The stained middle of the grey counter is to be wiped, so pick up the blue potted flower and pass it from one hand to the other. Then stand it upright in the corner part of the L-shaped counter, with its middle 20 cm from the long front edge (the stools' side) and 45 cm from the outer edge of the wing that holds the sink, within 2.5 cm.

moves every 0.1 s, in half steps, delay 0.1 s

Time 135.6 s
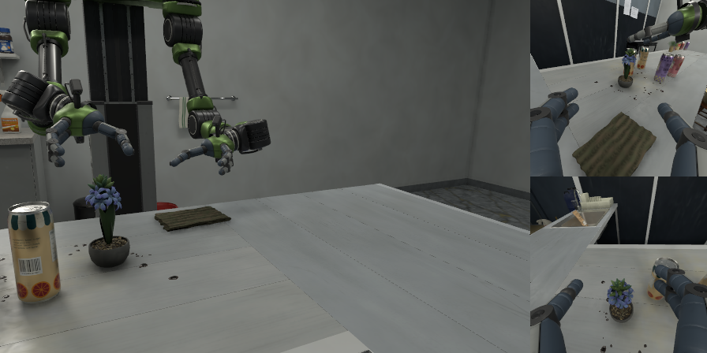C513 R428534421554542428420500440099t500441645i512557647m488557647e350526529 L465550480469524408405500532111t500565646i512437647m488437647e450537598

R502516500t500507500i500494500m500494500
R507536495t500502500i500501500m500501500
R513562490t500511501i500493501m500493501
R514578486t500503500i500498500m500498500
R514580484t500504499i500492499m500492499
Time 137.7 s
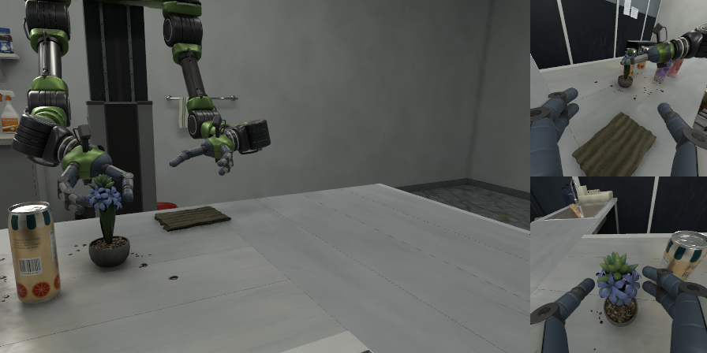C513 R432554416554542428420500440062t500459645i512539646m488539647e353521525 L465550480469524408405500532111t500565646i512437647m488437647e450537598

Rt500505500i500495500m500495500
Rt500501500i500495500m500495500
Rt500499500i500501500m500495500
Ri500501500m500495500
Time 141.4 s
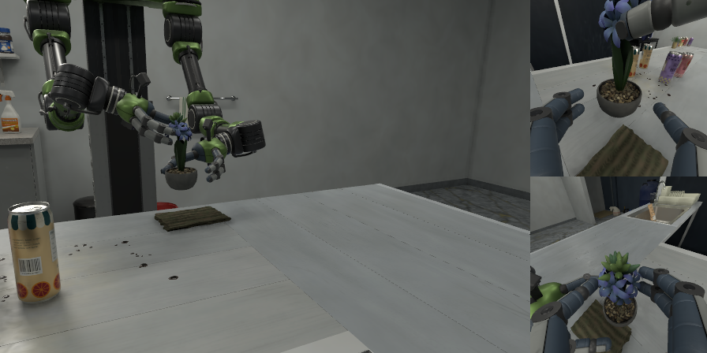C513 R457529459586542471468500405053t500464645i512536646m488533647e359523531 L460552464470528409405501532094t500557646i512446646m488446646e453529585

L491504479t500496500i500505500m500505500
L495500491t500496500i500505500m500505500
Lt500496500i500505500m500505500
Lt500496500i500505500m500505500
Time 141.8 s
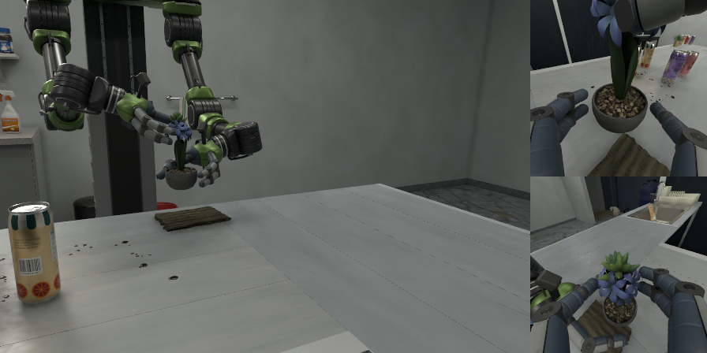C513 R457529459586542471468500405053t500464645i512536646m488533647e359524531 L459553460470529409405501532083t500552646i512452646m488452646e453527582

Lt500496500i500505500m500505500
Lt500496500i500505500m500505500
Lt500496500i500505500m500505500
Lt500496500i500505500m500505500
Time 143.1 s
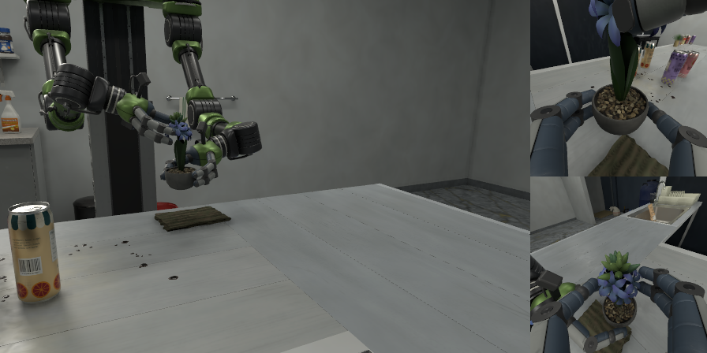C513 R457529459586542471468500405053t500464645i512536646m488533646e359523531 L459553460470529409405501532063t500542645i512462647m488463646e453527582

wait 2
R501498504t500504500i500496500m500497500 L500498502
R503498504t500500501i500500501m500500501 L503498504
Rt500499500i500501500m500502500
Rt500498500i500503500m500503500
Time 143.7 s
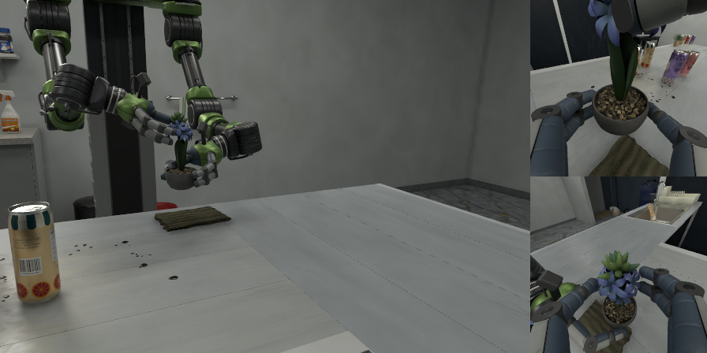C513 R457529459586542471468500405055t500463646i512537647m488534647e360523531 L459553460470529409405501532063t500542645i512462647m488464646e453527582

Rt500496499i500504499m500504499
R497496504t500492500i500507500m500509500
R487492508t500486500i500513500m500515500
R475486511t500489500m500513500 L500496502
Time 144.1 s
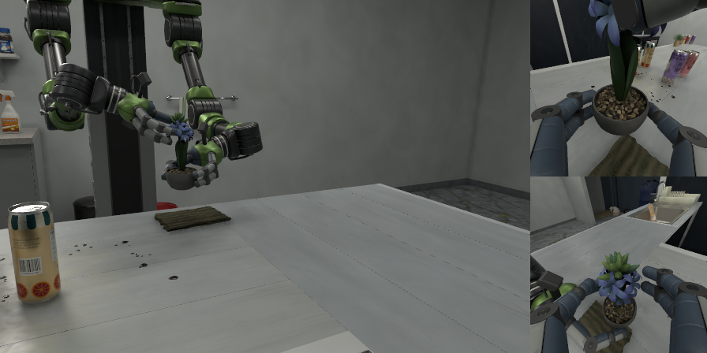C513 R457529459586542471468500405072t500454645i512544647m488543647e359524531 L460553460470529409405501532063t500542645i512462647m488464646e453527582

R460480515 L511496507500498500500
R446474519t500498500 L524498513500494500500
R433468525 L545498520500488500500
R427462528 L564500528500484498500
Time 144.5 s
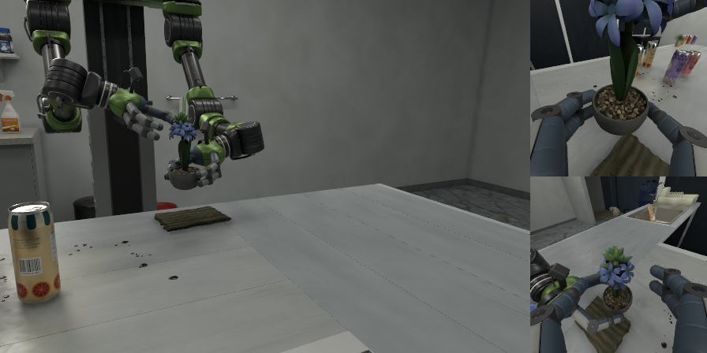C513 R449525461586542471468500405086t500448645i512551647m488551647e355527534 L463553461472529408404501529063t500543645i512462647m488464646e454528583

R427464528 L588502537498478498500
R435466527 L605504543498474500500
R446472521 L615508545498470500500
R460480517 L617510547498470500500
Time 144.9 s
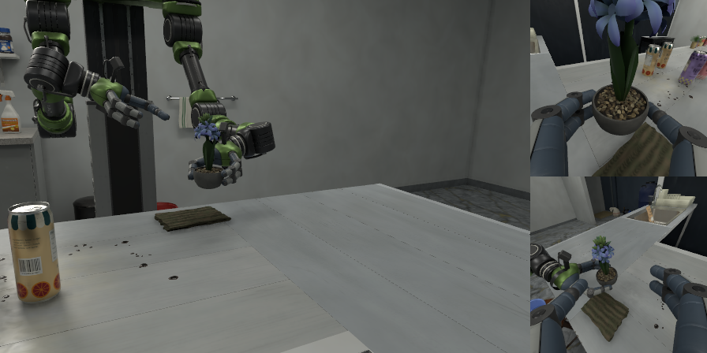C513 R439520465586542471468500405086t500448645i512551647m488551647e350531536 L478554467484528405401502517063t500543645i512462647m488464646e456530589

R475486511 L617516547498468500500
L619518547496468501500
L617524547498466500500
L615528547498464500500
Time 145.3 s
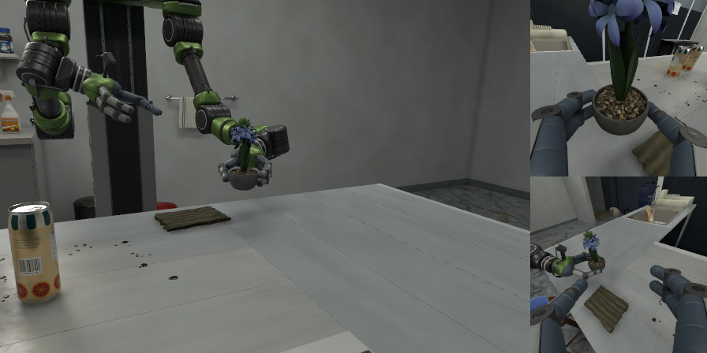C513 R436518466586542471468500405086t500448645i512551647m488551647e349531537 L498558475501527404400501499063t500543645i512462647m488464646e460532595

L611532546498462500500
L607538544496462501500
L600546541498460500500
L592554538498458500500
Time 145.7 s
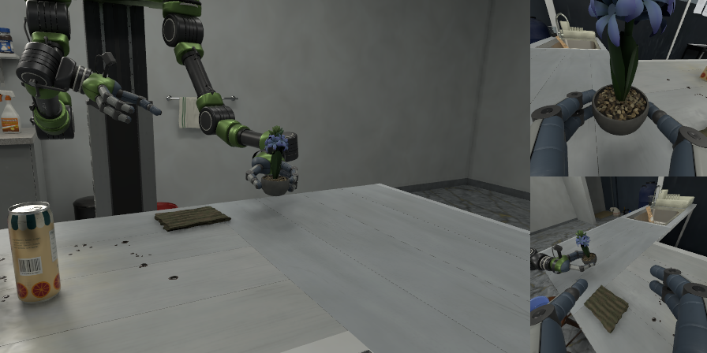C513 R436518466586542471468500405086t500448645i512551647m488551647e349531537 L516564482521526406402501479063t500543645i512462647m488464646e462533599

L577556530498458500500
L558554525498462498500
L539550517498468498500
L524544513498472500500
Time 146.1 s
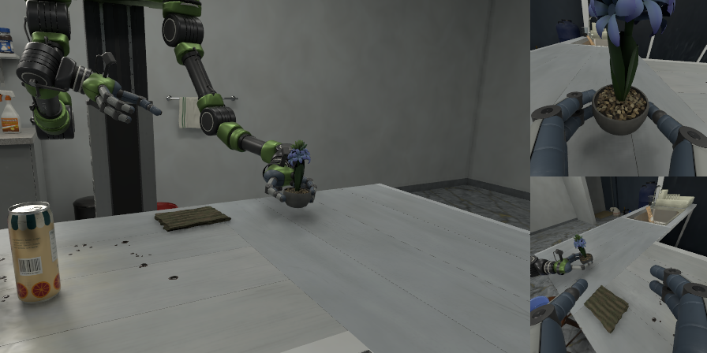C513 R436518466586542471468500405086t500448645i512551647m488551647e349531537 L528573486540525412409501459063t500543645i512462647m488464646e461534600

L511534509498478500500
L505526505500484500500
L501518504500488500500
L498512502
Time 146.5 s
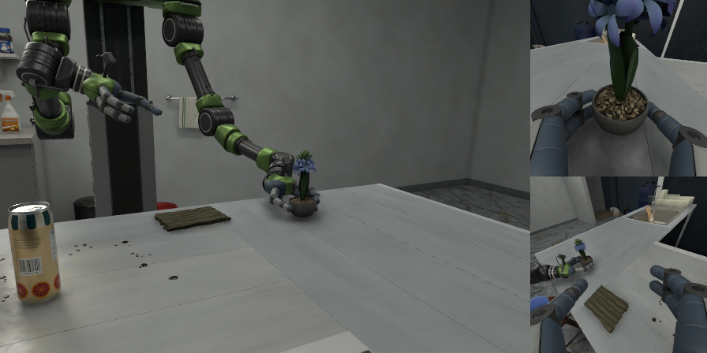C513 R436518466586542471468500405086t500448645i512551647m488551647e349531537 L530578487549524416414500450063t500543645i512462647m488464646e460535600

hold
L496502503500498500500
hold
hold
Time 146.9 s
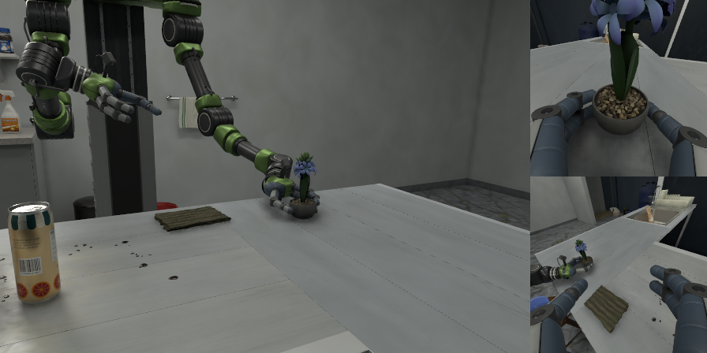C513 R436518466586542471468500405086t500448645i512551647m488551647e349531537 L530579487551524417415500448063t500543645i512462647m488464646e460535600

hold
L498500502
Lt500491500i500507499m500507499
L498498502t500497500i500503500m500502500
L498496502t500501500i500499500m500499500
Lt500502500i500498500m500498500
Lt500503500i500497500m500497500
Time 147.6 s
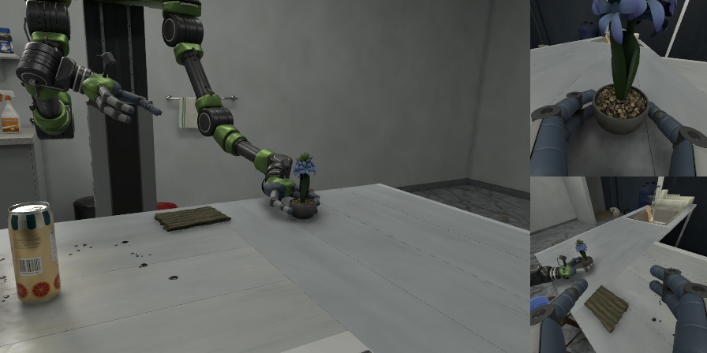C513 R436518466586542471468500405086t500448645i512551647m488551647e349531537 L530579487551524417415500448065t500544645i512461647m488463647e459535600

Lt500504500i500496500m500496500
L496496503t500511500i500487500m500486500
L493494509t500518500i500480500m500479500
L486492520i500481500m500480500
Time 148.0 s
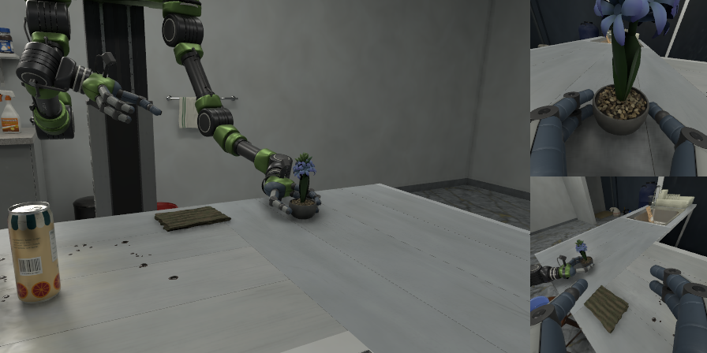C513 R436518466586542471468500405086t500448645i512551647m488551647e349531537 L530578487551524417415500448082t500552645i512452647m488453647e459535601

L477486539
L465478557i500495499
L454466577
L447456588
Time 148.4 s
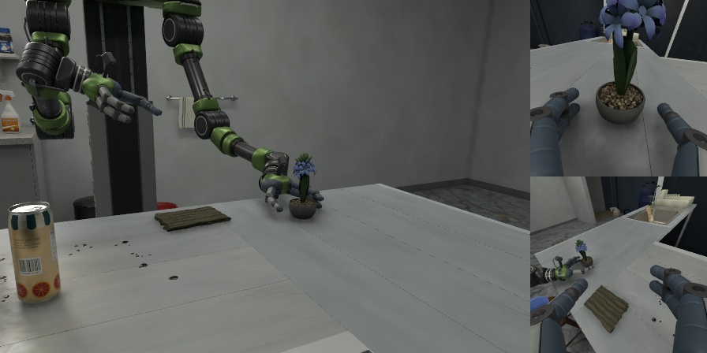C513 R436518466586542471468500405086t500448645i512551647m488551647e349531537 L526577493550525417415500448110t500564645i512437647m488438647e452541609

L447450588
L452450579
L462456562
L472466546
